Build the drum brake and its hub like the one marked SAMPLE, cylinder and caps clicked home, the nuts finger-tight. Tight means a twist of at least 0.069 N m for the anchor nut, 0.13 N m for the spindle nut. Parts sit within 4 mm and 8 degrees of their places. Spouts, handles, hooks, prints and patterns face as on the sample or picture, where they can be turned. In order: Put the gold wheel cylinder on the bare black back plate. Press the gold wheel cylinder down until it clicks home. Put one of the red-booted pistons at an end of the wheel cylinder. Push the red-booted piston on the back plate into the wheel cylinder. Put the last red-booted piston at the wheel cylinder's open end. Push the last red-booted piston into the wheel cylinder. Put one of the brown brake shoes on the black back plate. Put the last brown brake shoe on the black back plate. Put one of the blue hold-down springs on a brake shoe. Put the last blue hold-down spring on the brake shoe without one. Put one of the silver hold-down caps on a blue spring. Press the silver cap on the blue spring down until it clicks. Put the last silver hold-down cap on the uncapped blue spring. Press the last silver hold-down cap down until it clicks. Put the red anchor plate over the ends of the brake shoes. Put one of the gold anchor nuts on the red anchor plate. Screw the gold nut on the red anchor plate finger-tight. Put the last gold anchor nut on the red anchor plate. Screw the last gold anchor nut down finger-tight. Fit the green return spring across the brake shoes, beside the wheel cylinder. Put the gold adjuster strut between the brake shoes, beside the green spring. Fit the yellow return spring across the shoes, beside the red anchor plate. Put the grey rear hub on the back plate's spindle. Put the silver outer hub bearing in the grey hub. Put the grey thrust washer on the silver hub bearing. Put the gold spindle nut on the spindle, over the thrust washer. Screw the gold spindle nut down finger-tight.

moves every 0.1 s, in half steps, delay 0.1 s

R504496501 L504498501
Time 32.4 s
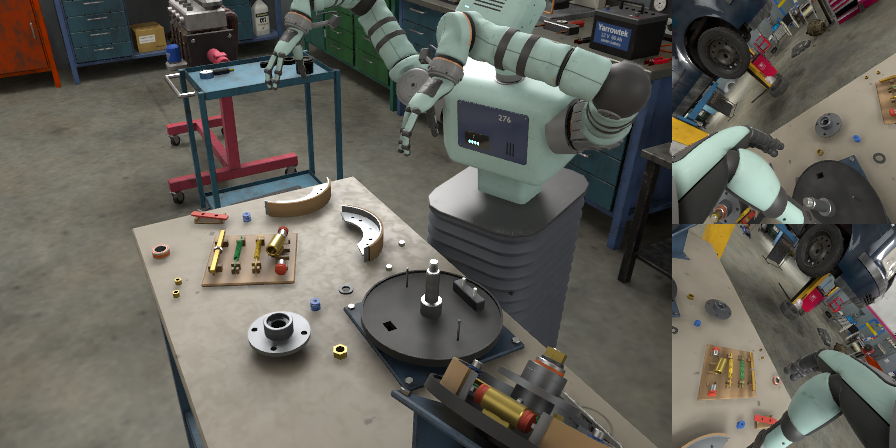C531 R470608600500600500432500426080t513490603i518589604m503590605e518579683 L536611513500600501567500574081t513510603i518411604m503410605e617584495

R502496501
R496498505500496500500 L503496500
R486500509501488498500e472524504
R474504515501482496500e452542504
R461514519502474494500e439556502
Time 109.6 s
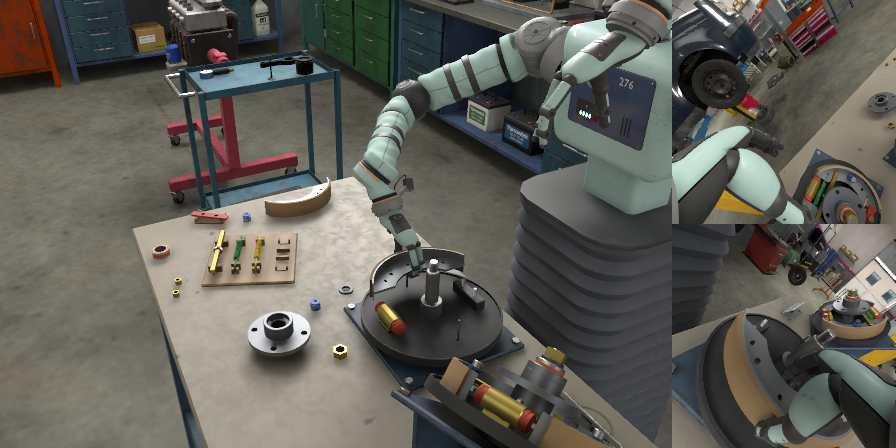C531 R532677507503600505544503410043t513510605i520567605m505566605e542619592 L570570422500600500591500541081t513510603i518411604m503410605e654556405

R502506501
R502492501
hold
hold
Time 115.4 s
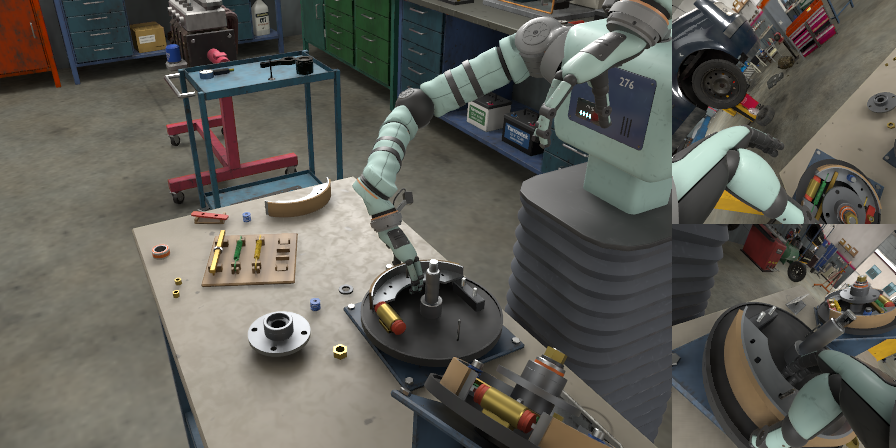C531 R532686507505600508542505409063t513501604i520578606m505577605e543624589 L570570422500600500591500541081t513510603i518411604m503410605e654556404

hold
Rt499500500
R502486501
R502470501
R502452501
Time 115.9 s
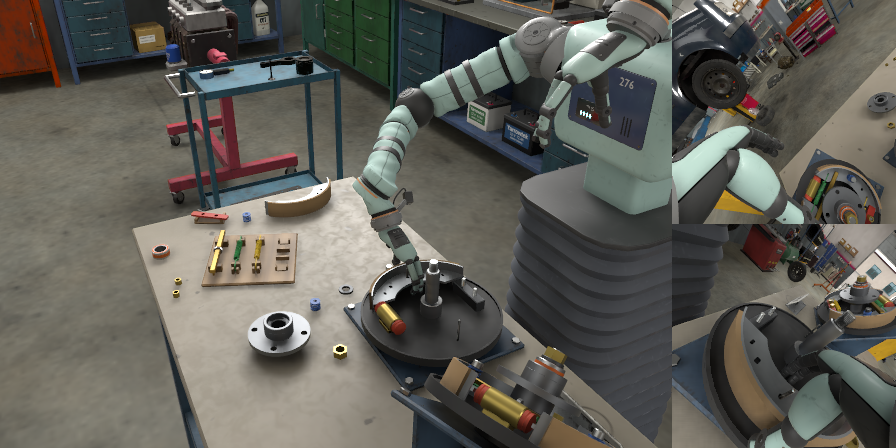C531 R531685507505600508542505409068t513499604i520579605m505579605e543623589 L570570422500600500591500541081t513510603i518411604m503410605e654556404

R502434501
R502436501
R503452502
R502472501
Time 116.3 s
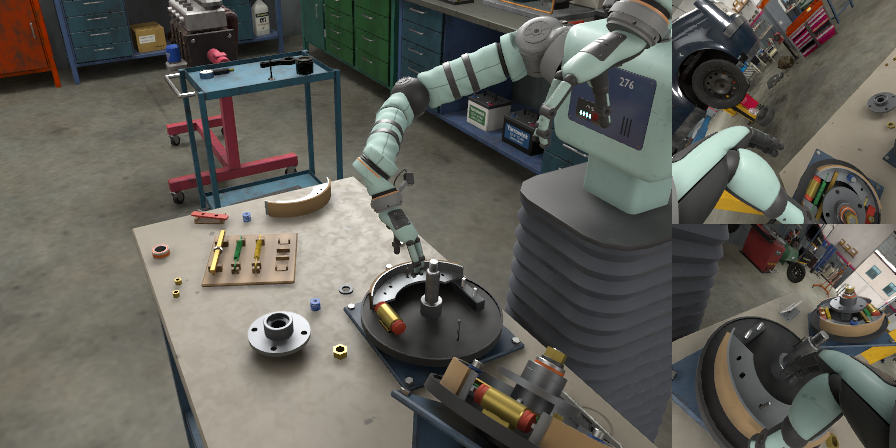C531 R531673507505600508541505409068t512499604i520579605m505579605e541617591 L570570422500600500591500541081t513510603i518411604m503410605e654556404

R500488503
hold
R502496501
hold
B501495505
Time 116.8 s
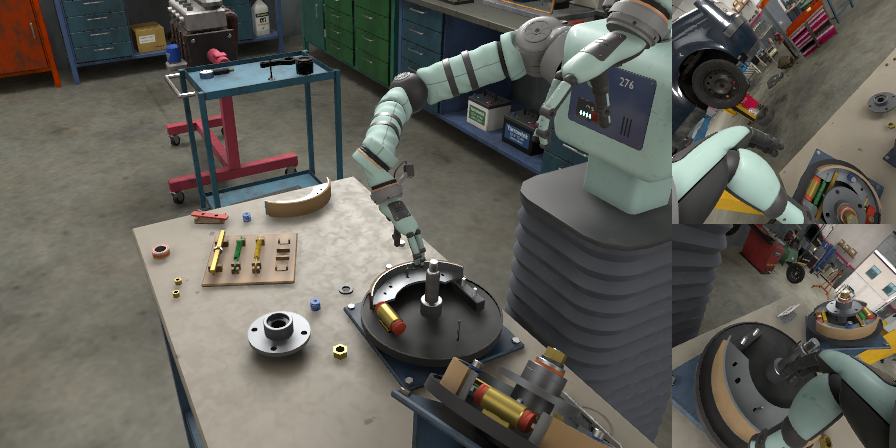C531 R532670507505600508542505409068t512499604i520579605m505579605e540615592 L570570422500600500591500541081t513510603i518411604m503410605e654556405

B503484516
B505469531
B507456543
B509449550
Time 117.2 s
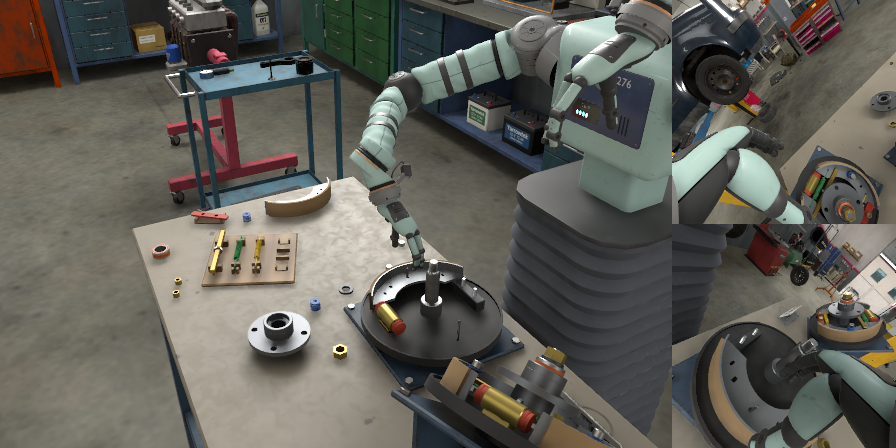C531 R530669506505600509546506411068t512499604i520579605m505579605e533615593 L573570422500600501589500546081t513510603i518411604m503410605e655556411

B510447553
B510449550
B508458541
B505471529
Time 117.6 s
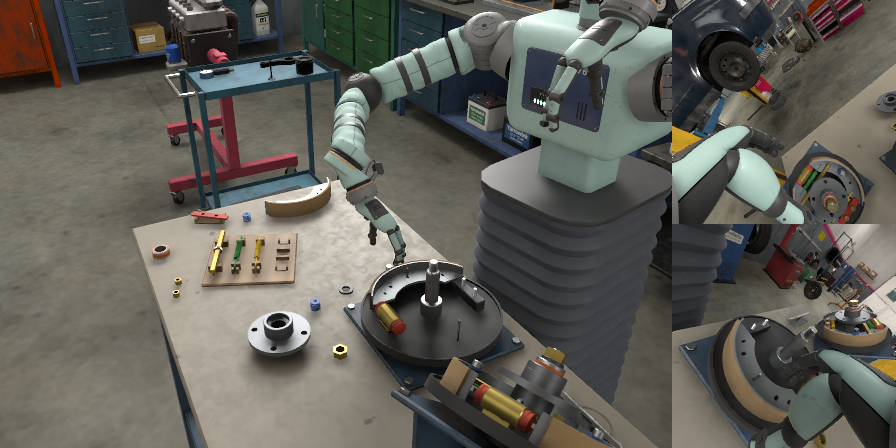C531 R520670510504600508559504419068t512499604i520579605m505579605e511615593 L574569435500600500581500559081t513510603i518411604m503410605e660556433

B502487514
hold
hold
hold
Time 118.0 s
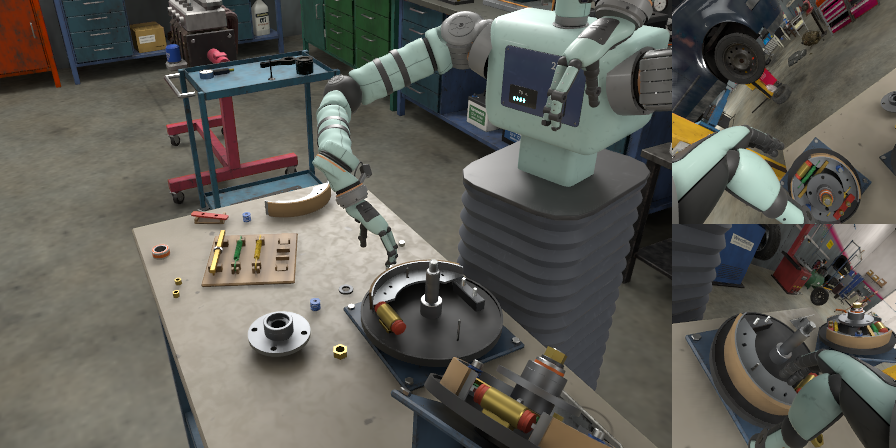C531 R517670509504600509563505423068t512499604i520579605m505579605e504615592 L575570436500600500577500563081t513510603i518411604m503410605e663556441

hold
hold
hold
hold
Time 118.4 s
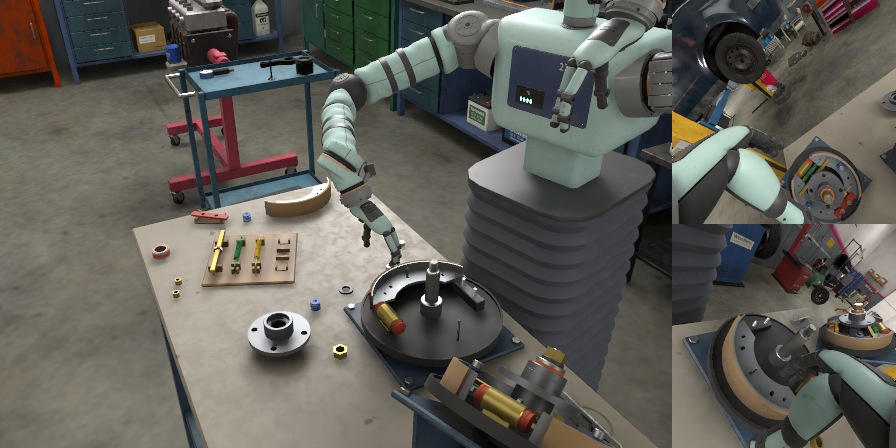C531 R518670508503600509563505423068t512499604i520579605m505579605e504615593 L576570436500600500578500563081t513510603i518411604m503410605e661556440

hold
hold
R498496516
R487498538
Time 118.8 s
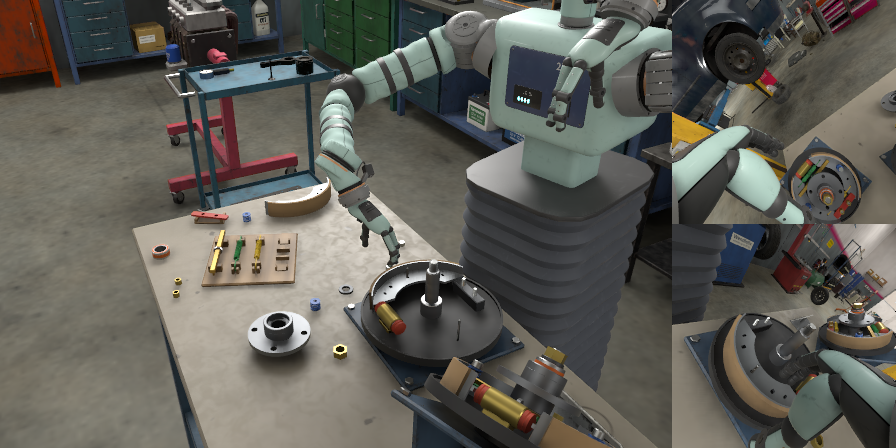C531 R517670508503600509563505423068t512499604i520579605m505579605e504615593 L576570436500600500577500563081t513510603i518411604m503410605e662556441

R477500560497500500500
R470502580
R466500592
R464500595499500502500
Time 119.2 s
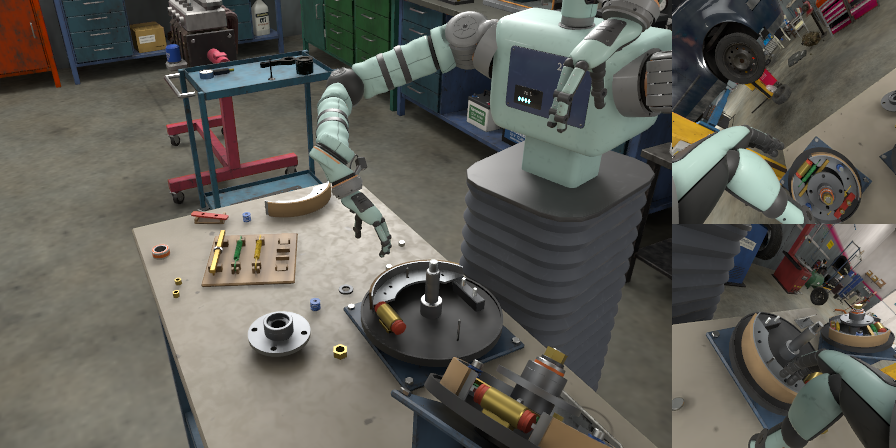C531 R513670520503600508563504423068t512499604i520579605m505579605e503614605 L576570436500600500578500563081t513510603i518411604m503410605e662556440

R464502595497502500500
R465502596
R465502596499500502500
R464502595499500502500
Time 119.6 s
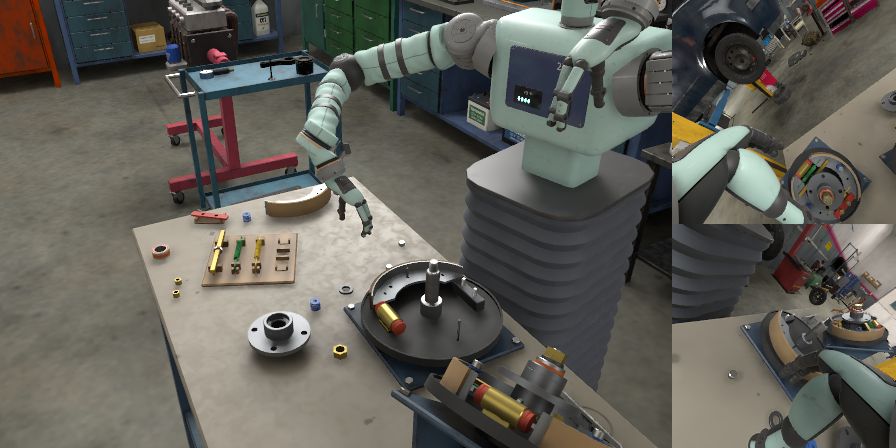C531 R504671541503600506562503422068t512499604i520579605m505579605e505611623 L576570436500600500578500563081t513510603i518411604m503410605e662556440

R464502595
R464504595499500502500
R465504596497500500500
R465504596
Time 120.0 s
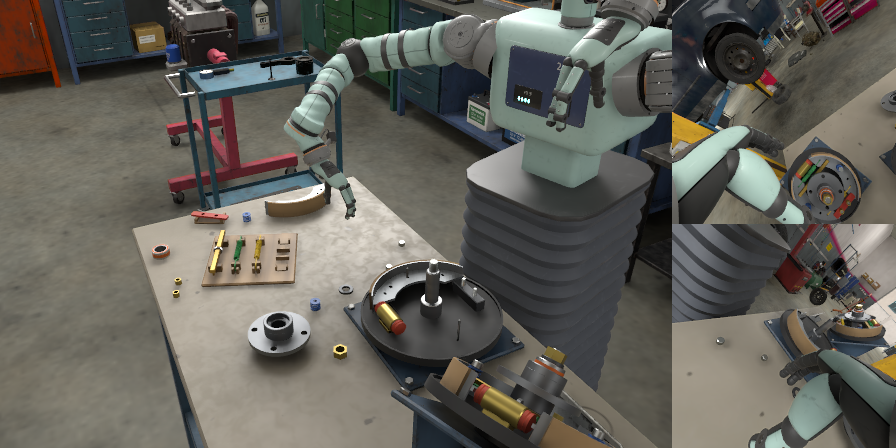C531 R496672562501600504562502422068t512499604i520579605m505579605e510606638 L576570436500600500578500563081t513510603i518411604m503410605e662556440

R465504594499502502500
R465506594
R465506594499500502500e515478526
R465508594499500502500
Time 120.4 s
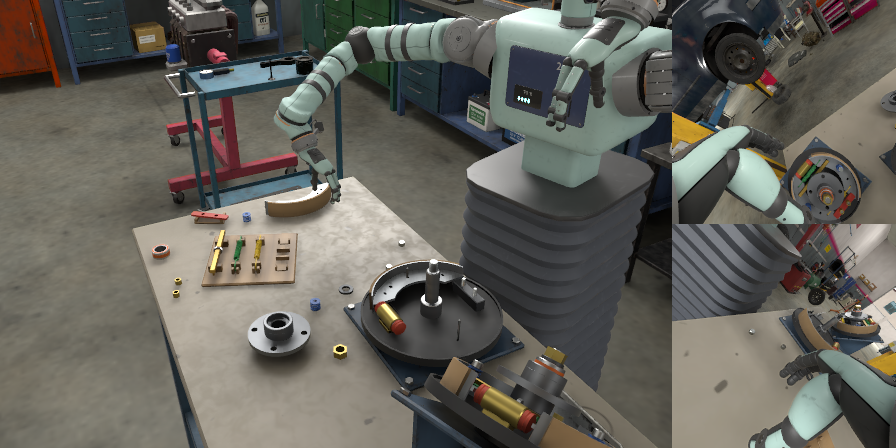C531 R488673583501600502561501421068t512499604i520579605m505579605e516601648 L576569436500600500578500563081t513510603i518411604m503410605e661556440

R465510594
R466512592499500502500
R470522580499500502500
R478532563
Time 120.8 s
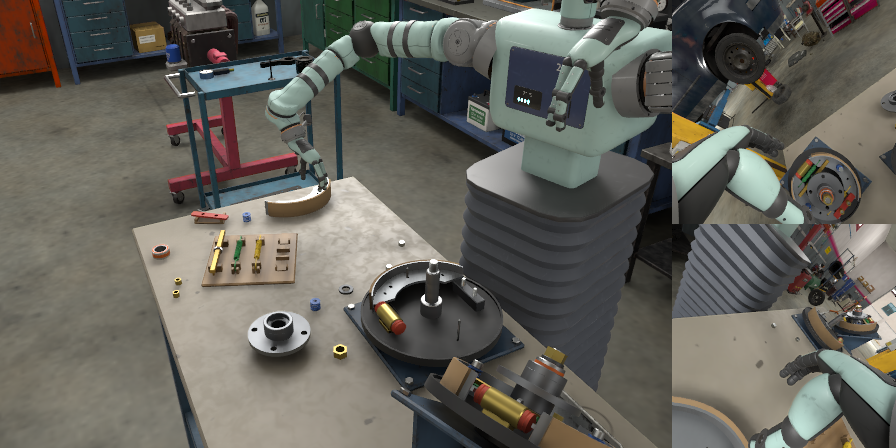C531 R480676603500600500562500421068t512499604i520579605m505579605e518599652 L576569436500600500577500563081t513510603i518411604m503410605e661556440

R489534534e505538494
R498530509
R503518500
hold
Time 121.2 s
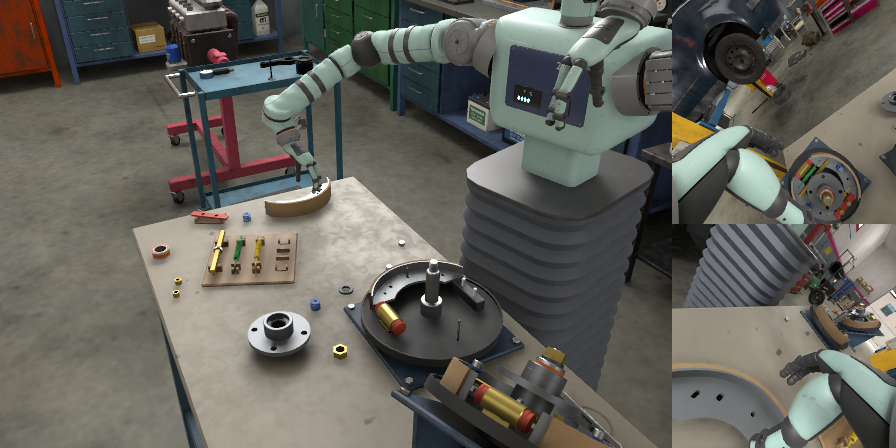C531 R476683612500600500561500421068t512499604i520579605m505579605e519606651 L576569436500600500577500563081t513510603i518411604m503410605e661556440

hold
hold
hold
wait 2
R502496497
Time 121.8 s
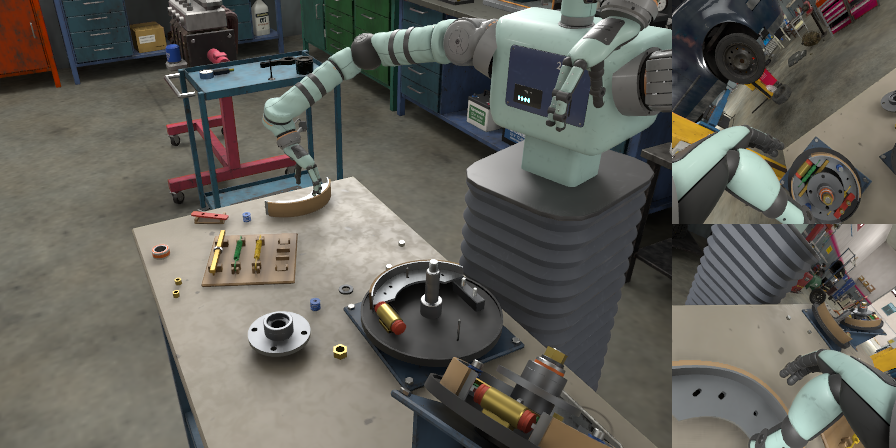C531 R476684612500600500561500421068t512499604i520579605m505579605e519606650 L576569436500600500577500563081t513510603i518411604m503410605e661556440

hold
hold
hold
R502512501
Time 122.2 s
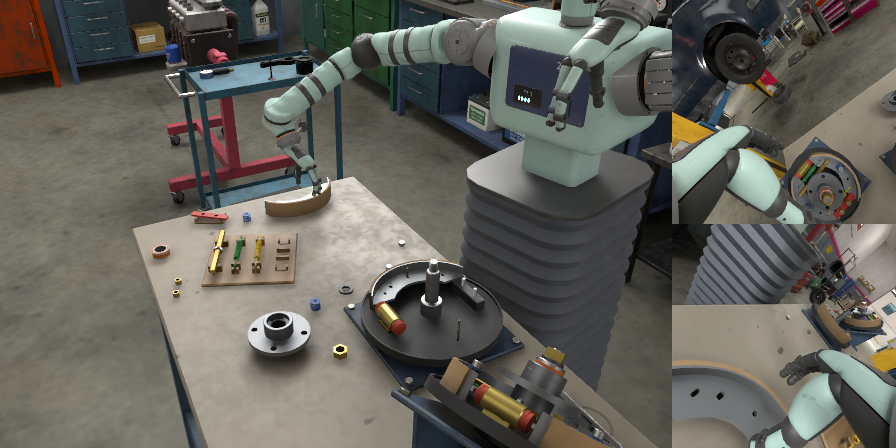C531 R476684612500600500561500421068t512499604i520579605m505579605e519606650 L576570436500600500577500563081t513510603i518411604m503410605e661556440

R502528501
R502536501
R502536501
R500530500
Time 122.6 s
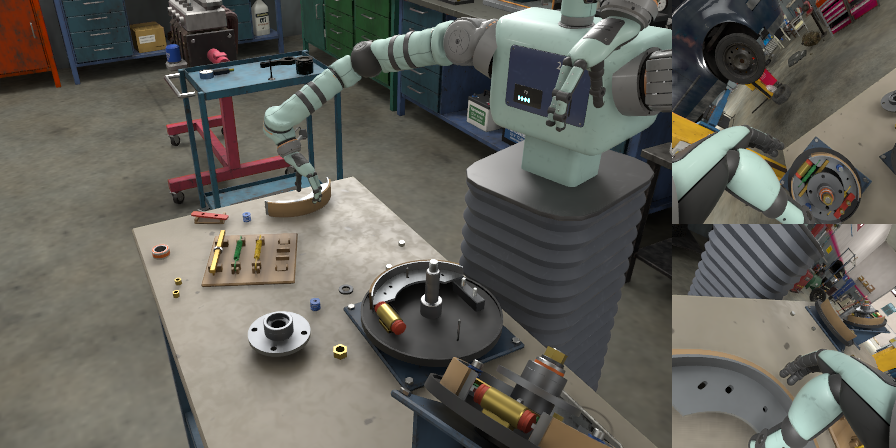C531 R476691612500600500561500421068t512499604i520579605m505579605e519611648 L576569436500600500577500563081t513510603i518411604m503410605e661556440

R502522501
R503512500
R503502500
hold
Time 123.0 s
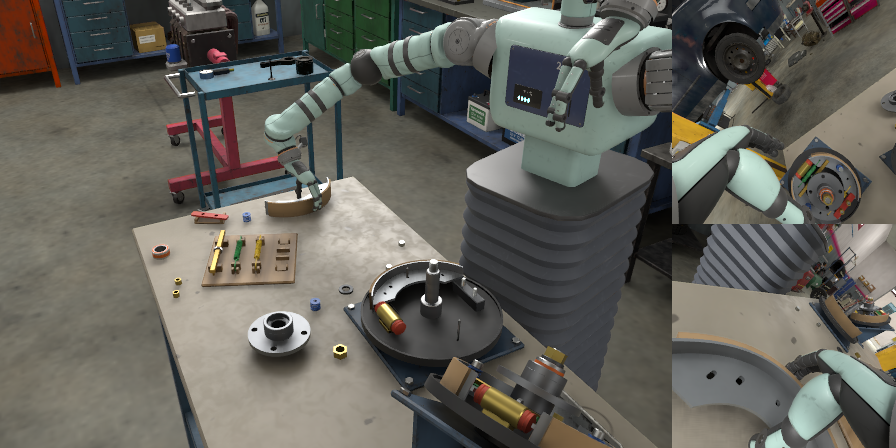C531 R476696612500600500561500421068t512499604i520579605m505579605e519615646 L576569436500600500577500563081t513510603i518411604m503410605e661556440

hold
Rt500507500i500495500m500495500
hold
Rt500507500i500495500m500495500
Rt500507500i500495500m500495500
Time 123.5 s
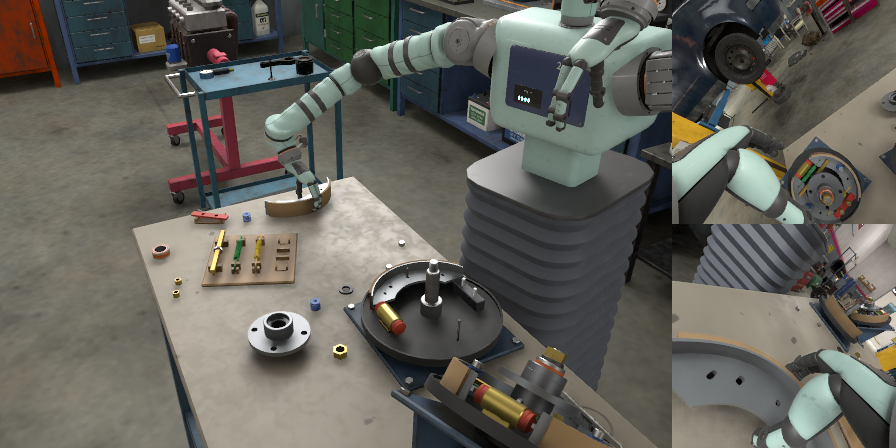C531 R476696612500600500561500421058t513504604i520575605m505575605e519615646 L576569436500600500577500563081t513510603i518411604m503410605e661556440

Rt500506500i500495500m500495500
Rt500505500i500495500m500495500
Rt500505500i500495500m500495500
Rt500500501i500495500m500495500
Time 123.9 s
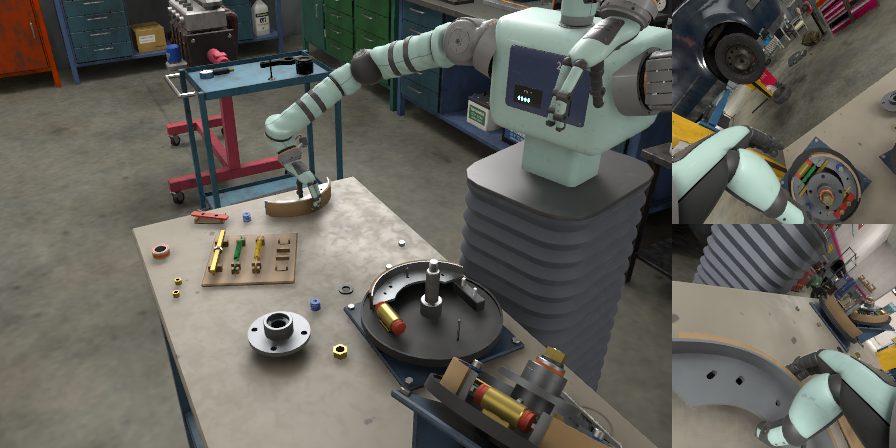C531 R476696612500600500561500421047t513510604i520569605m505569605e519615646 L576569436500600500577500563081t513510603i518411604m503410605e661556440

Ri500499500m501500500
Rt501508500i499497500m500497500
Rt501517498i499494500m500494499
Rt501521496i499491499m499491498
hold
Rt501520496i499489498m500490498
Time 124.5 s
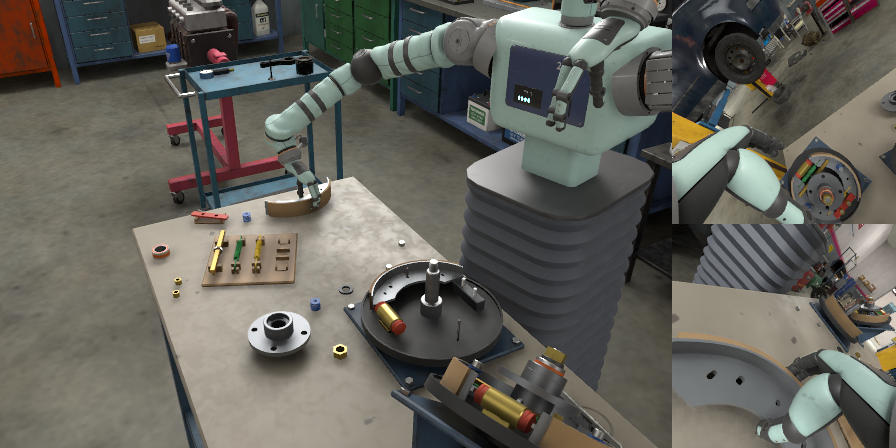C531 R476696612500600500561500421043t513512605i520568606m505568605e519615646 L576569436500600500577500563081t513510603i518411604m503410605e661556440

hold
hold
R503476500
R505456496e506480519
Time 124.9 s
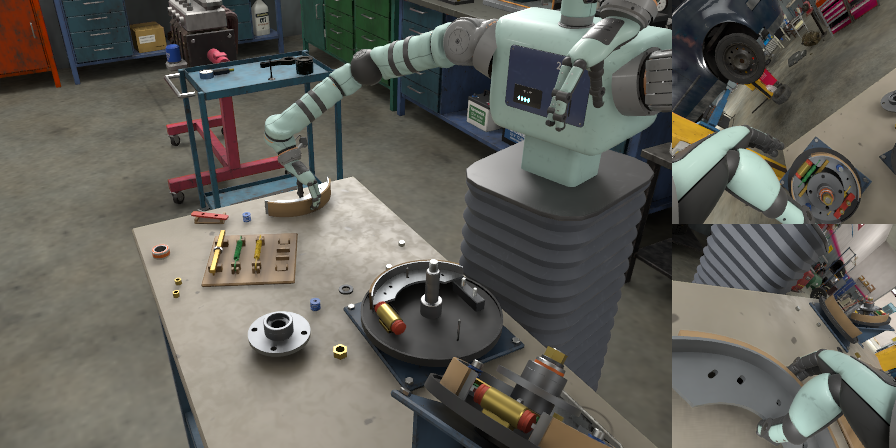C531 R476696612500600500561500421042t512512605i520567605m505567605e519615646 L576569436500600500577500563081t513510603i518411604m503410605e661556440

R514440478500502500500
R527430458
R542436437500504500500
R555448419
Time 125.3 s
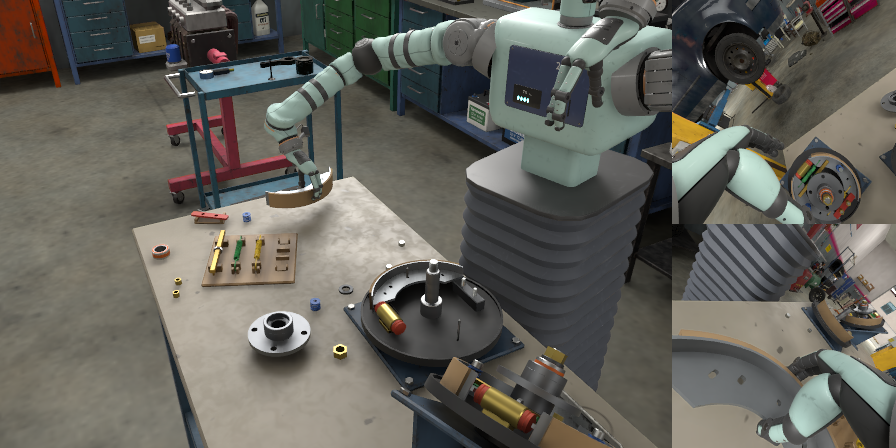C531 R478685607500600500561500421042t512512604i520567605m506567605e520608651 L576569437500600500577500563081t513510603i518411604m503410605e662556440

R562456414498504499500
R563458415498504499500
R567462417498504499500
R569462417498504499500
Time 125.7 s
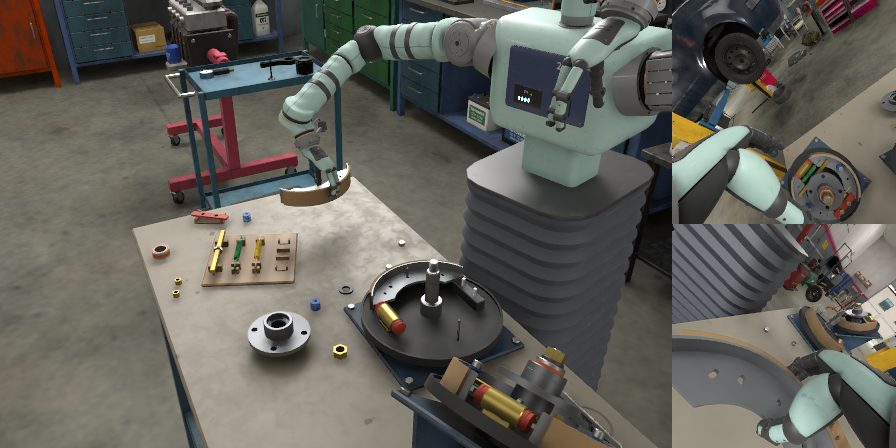C531 R491676589500600501558501419042t512512604i520567605m506567605e521602653 L576570436500600500577500563081t513510603i518411604m503410605e661556440

R571464418497504500500
R571464418497504500500
R569466417498504499500
R567466413498504499500
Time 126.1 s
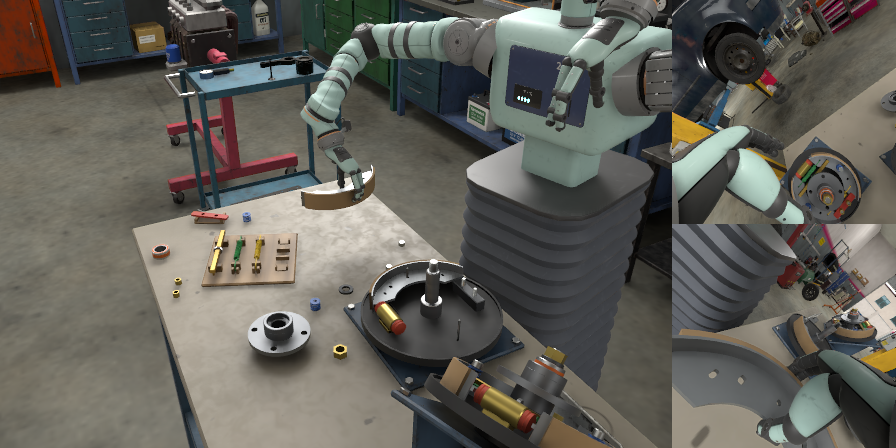C531 R506669572500600500556500417042t512512604i520567605m506567605e519601651 L576569436500600500577500563081t513510603i518411604m503410605e661556440

R566468412498504499500
R561468411500504500500
R558470409500504500500
R555470406498506499500
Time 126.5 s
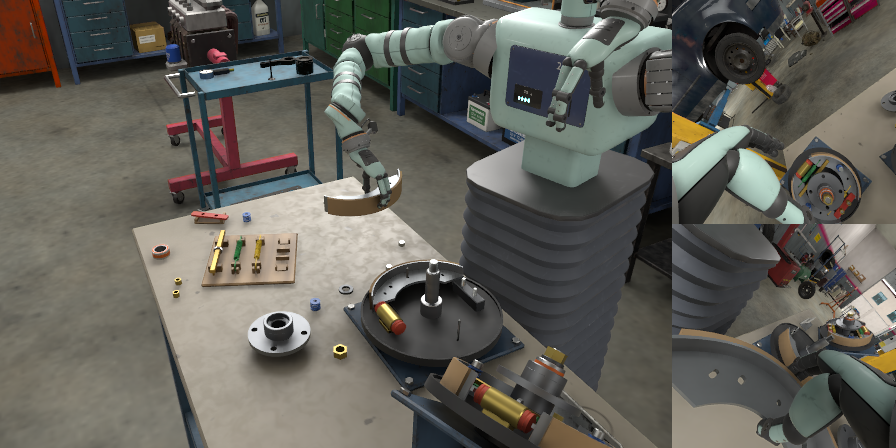C531 R519663553500600501554501416042t512512604i520567605m506567605e513606641 L576570436500600500577500563081t513510603i518411604m503410605e661556440

R551470405
R545472403498504499500
R539474401498504499500
R535476399499504502500
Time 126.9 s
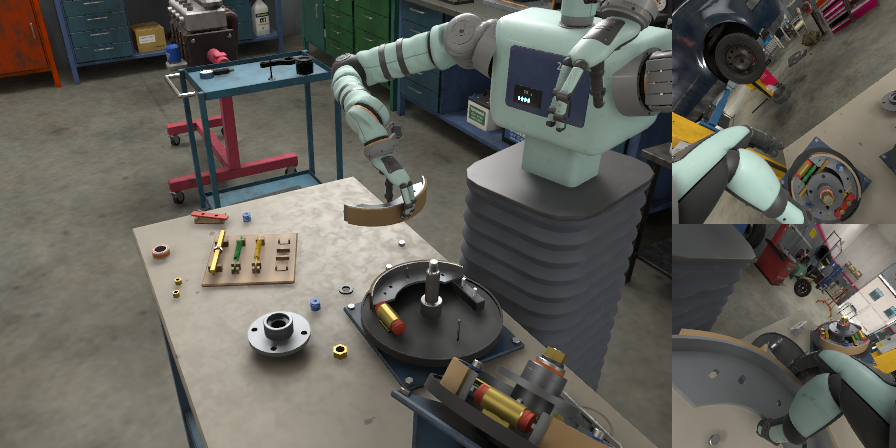C531 R530658531500600501551500414042t512512604i520567605m506567605e506613622 L576570436500600500577500563081t513510603i518411604m503410605e662556440

R534478398499504502500
R531478398498506499500
R529482397
R528486396497504500500
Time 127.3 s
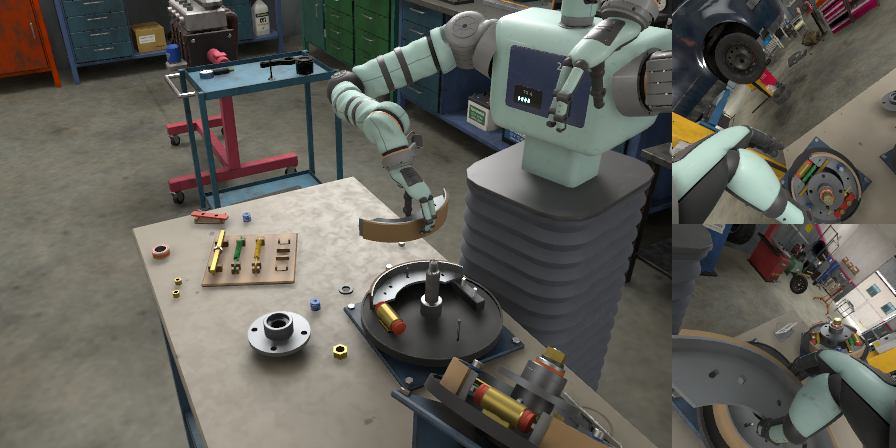C531 R537654509500600501548501412042t512512604i520567605m506567605e504616597 L576570436500600500577500563081t513510603i518411604m503410605e662556440

R527488398499504502500
R528492399500504500500
R533500400497506500500
R536512402497506500500
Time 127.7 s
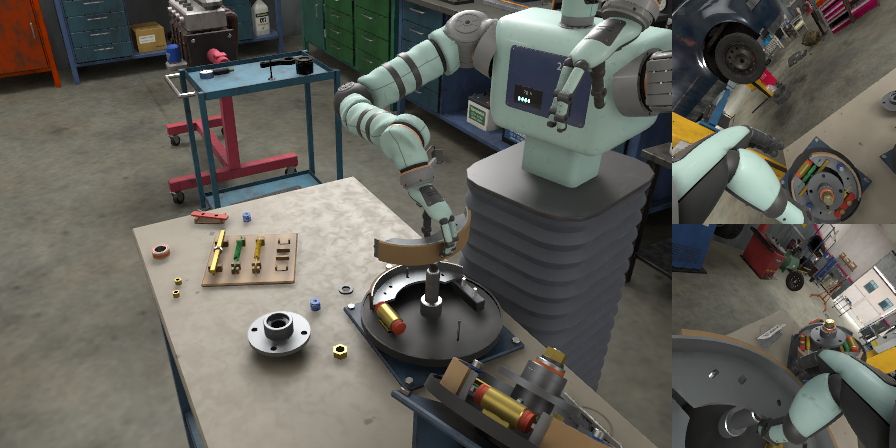C531 R544653485500600501546501411042t512512604i520567605m506567605e509615574 L576570436500600500577500563081t513510603i518411604m503410605e662556440

R535532414
R530552430497504500500
R517572460
R507582488t503520496m499490498
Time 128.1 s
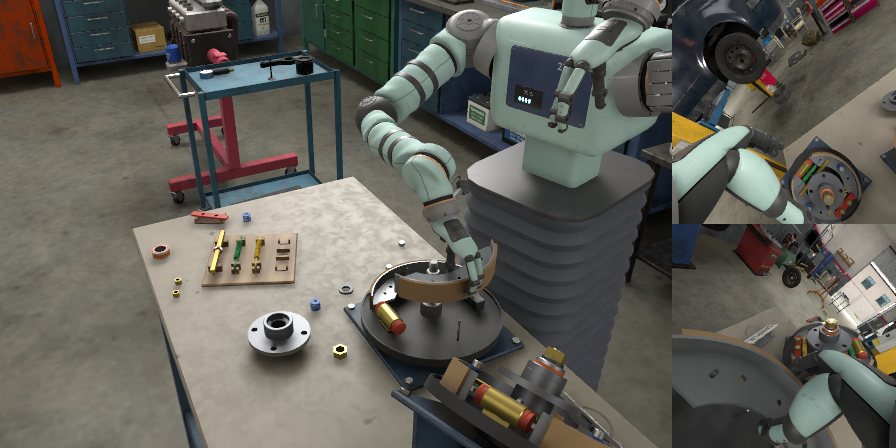C531 R551660465500600501543501410042t512512604i520567605m506567605e521617556 L576570436500600500577500563081t513510603i518411604m503410605e662556440

R499568502
R495544506
R498520506
hold
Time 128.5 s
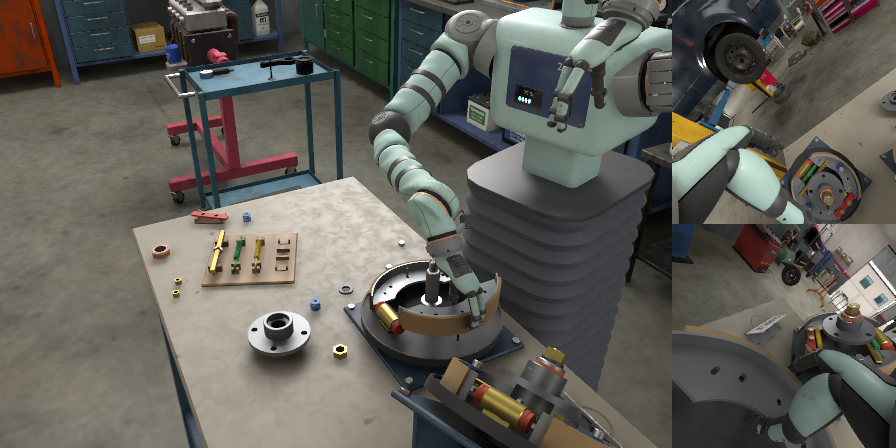C531 R552675463500600500542500409042t514512604i520567605m505567605e526624555 L576570436500600500577500563081t513510603i518411604m503410605e662556440

hold
Rt500520496i500490499
hold
hold
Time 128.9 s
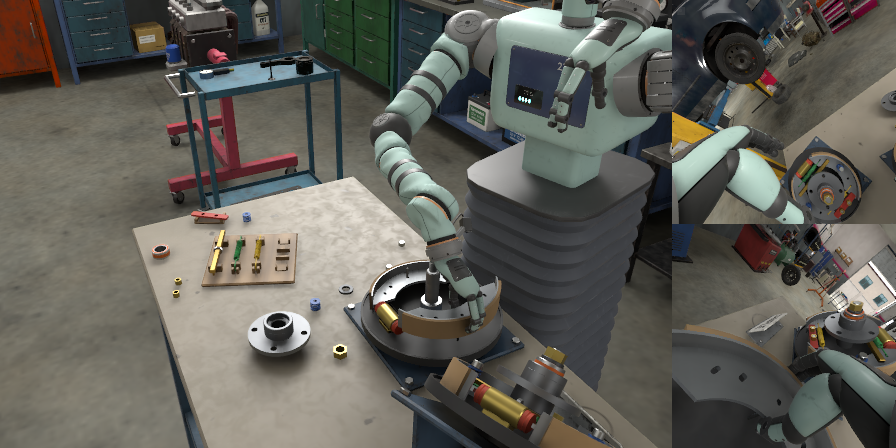C531 R552676463500600500542500409042t514512604i520567605m505567605e527625555 L576570436500600500577500563081t513510603i518411604m503410605e662556440

R498494506
R497494508e494494498
hold
hold
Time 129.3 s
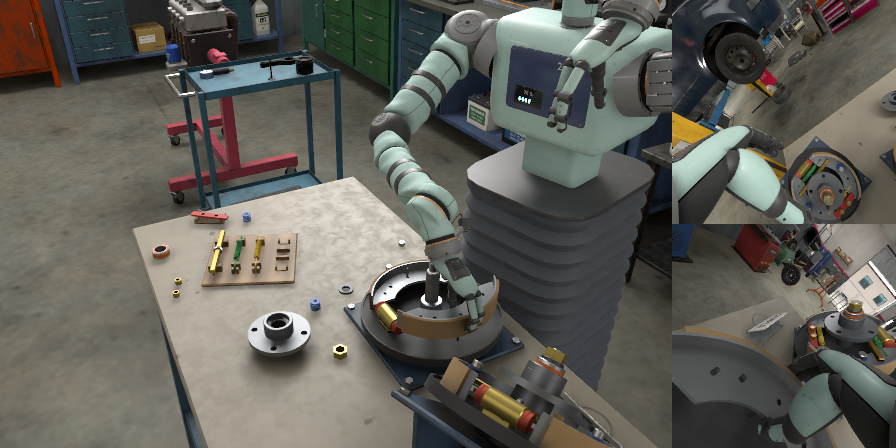C531 R552676464500600500542500409042t513513604i521567605m505567605e526625556 L576570436500600500577500563081t513510603i518411604m503410605e662556440

hold
hold
R502494504494498501500
R502496504489498502500
R499500504
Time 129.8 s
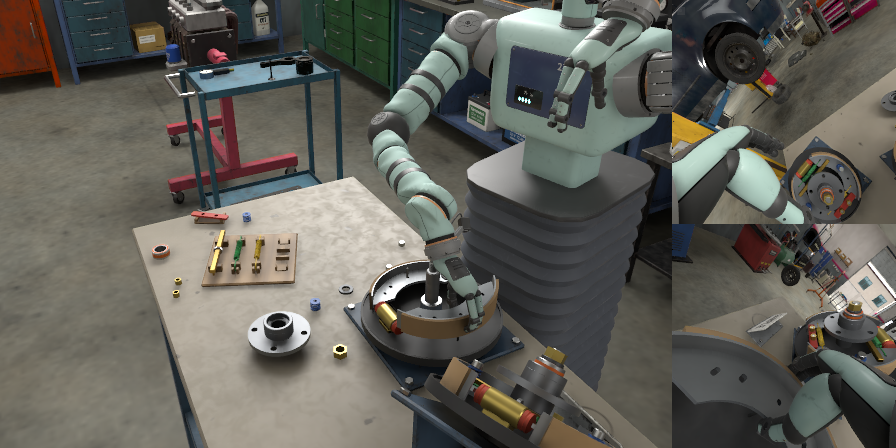C531 R552676464500600498543499410042t513513604i521567605m505567605e525625556 L576570436500600500577500563081t513510603i518411604m503410605e662556441

R499504504
R502504504
R502504504
R500504503
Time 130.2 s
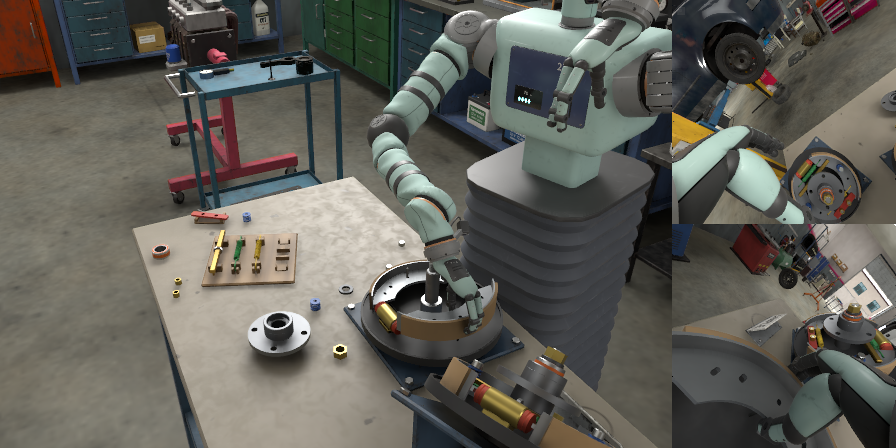C531 R552678464499600495543496410042t513513604i521567605m505567605e526627557 L576570436500600500578500563081t513510603i518411604m503410605e662556441

R500504503
R500506503
R500506503t500519496m500490497
R502504504
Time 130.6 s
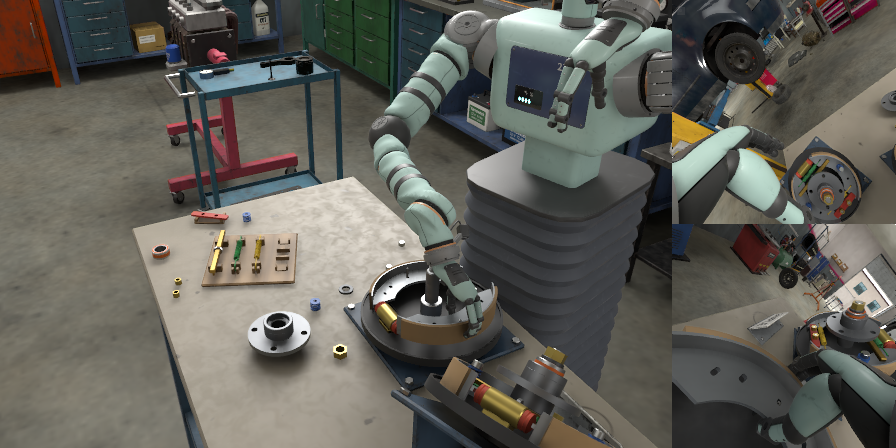C531 R552680464499600495543496410042t513513604i521567605m505567605e526627557 L576570436500600500577500563081t513510603i518411604m503410605e662556440

R502504504
R500504503
R500504503
R500504503
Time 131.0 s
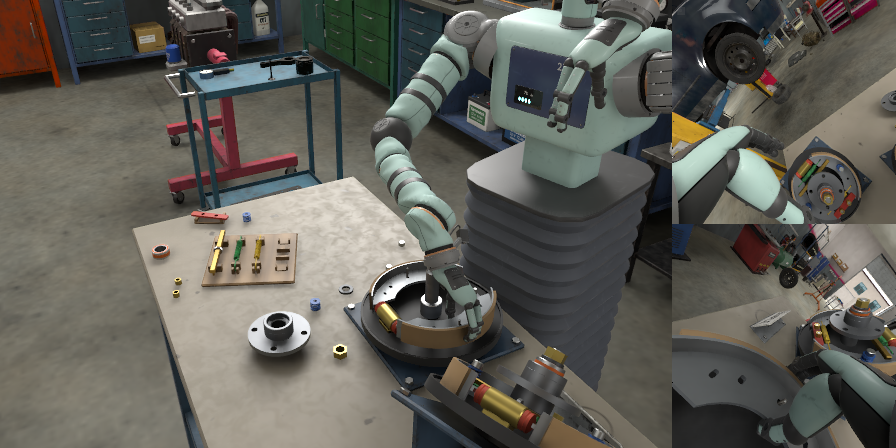C531 R552682464499600495543496410042t512512604i521567605m505567605e527628557 L576570436500600500577500563081t513510603i518411604m503410605e662556441

R500504503
R499504504
R499504504
R500504503
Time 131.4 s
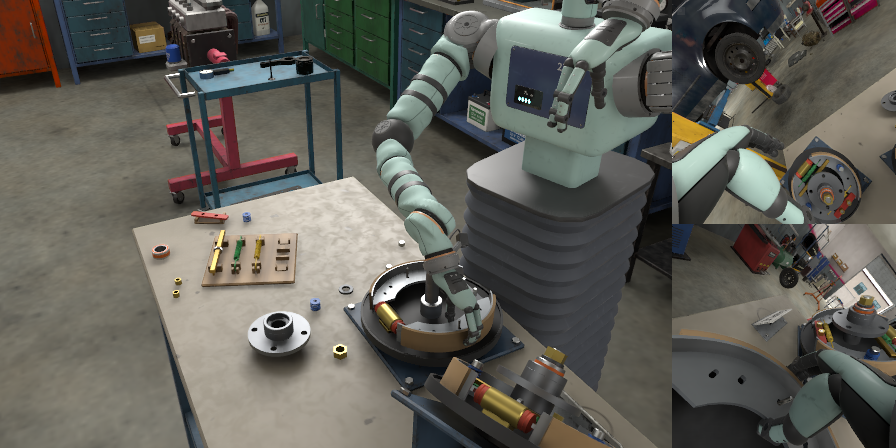C531 R552684464499600495543496410042t512512604i521567605m505567605e528629557 L576570436500600500577500563081t513510603i518411604m503410605e662556441

R500504503
hold
hold
R500494503
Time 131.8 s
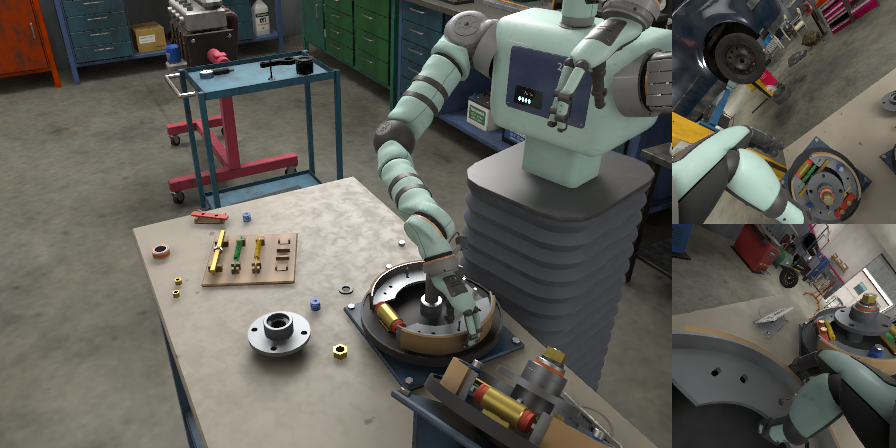C531 R552686464499600495543496410041t512513604i521567605m505567605e529630557 L576570436500600500577500563081t513510603i518411604m503410605e662556441

hold
hold
hold
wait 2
R502492504
